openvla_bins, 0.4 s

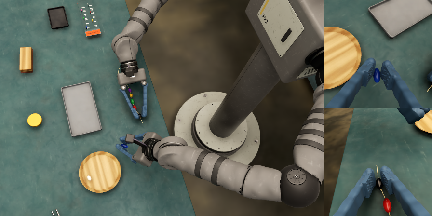R -80 24 1268, 21 97 9, -95 23 -20, 9. L -132 122 1169, -65 -2 76, 44 -83 36, 10. Camera 1203, 10 -39 -92

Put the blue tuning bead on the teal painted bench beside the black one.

128 128 128 128 128 128 14 147 117 138 122 148 184 16
